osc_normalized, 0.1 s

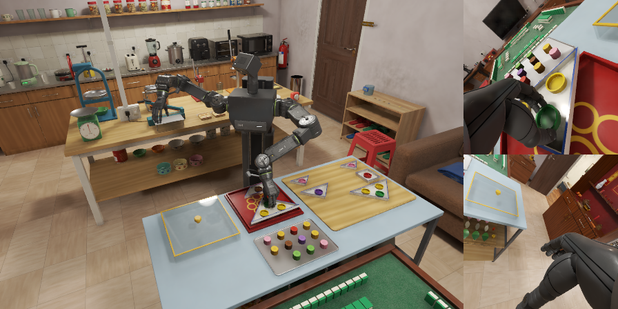R 360 -440 333, 0 0 -100, 100 0 0, 81, tips 13 -10 103, 18 89 104, 3 90 105, -11 90 102, -24 88 86. L 613 192 51, 3 0 -100, -79 -61 -2, 33, tips 12 -14 104, 20 -61 105, 5 -60 105, -8 -36 47, -17 -32 45. Base. Camera 1651 340 934, -83 -25 -50, -27 96 -4

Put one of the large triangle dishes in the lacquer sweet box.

[0.000, 0.000, 0.000, 0.000, 0.000, 0.000, -1.00, 0.000, 0.000, 0.000, 0.000, 0.000, 0.000, 0.000, 0.000, 0.000, 0.000, 0.000, 0.000, 0.000, 0.000, 0.000, 0.000, 0.001, -0.019, 0.000, 0.000, 0.000, 0.53, 0.000, 0.000, 0.000, 0.000, 0.000, 0.000, 0.000, 0.000, 0.000, 0.000, 0.000, 0.000, 0.000, 0.000, 0.000, 0.000, 0.000, 0.000]
